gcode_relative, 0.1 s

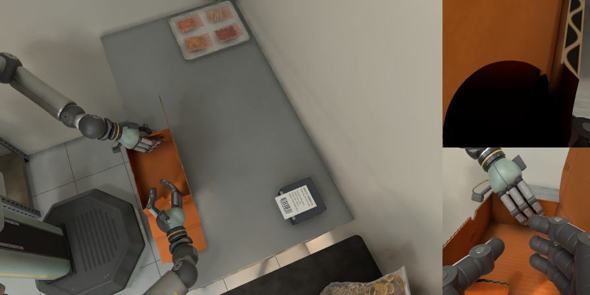R 474 -86 854, -1 99 -10, 97 4 23, 25, tips 0 -21 144, 23 21 146, 0 21 146, -23 20 146. L 517 106 803, 71 -19 -68, 9 98 -18, 3, tips 0 17 144, 23 -1 144, 0 -4 146, -23 -6 146. Base. Camera 546 -430 1929, 14 35 -93, 92 -39 0

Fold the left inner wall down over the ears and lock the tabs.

T1 G91 G1 X0.0 Y0.0 Z0.0 A0.0 B0.0 C0.0 S25.4
T2 G91 G1 X-0.1 Y-0.4 Z-0.9 A3.3 B-0.2 C0.1 S0.0
T2 M100 (index) 0.0 1.5 -0.8
